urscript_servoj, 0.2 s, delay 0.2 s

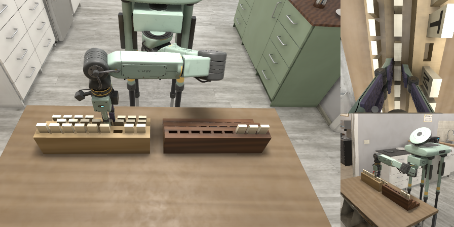R joints -37 112 73 114 63 96 8, 594 -174 98, 0 0 -100, 100 1 0, 18. Torso joints 571. Base. Camera 1135 -19 742, -67 8 -74, 4 100 7
servoj([-0.6484, 1.9520, 1.2745, 1.9897, 1.1035, 1.6718, 0.1407])
rq_move(216)
set_torso([0.571])
set_base([0.000, 0.000, 0.0000])

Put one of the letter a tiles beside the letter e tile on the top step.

servoj([-0.6480, 1.9479, 1.2817, 1.9934, 1.1105, 1.6660, 0.1400])
rq_move(254)
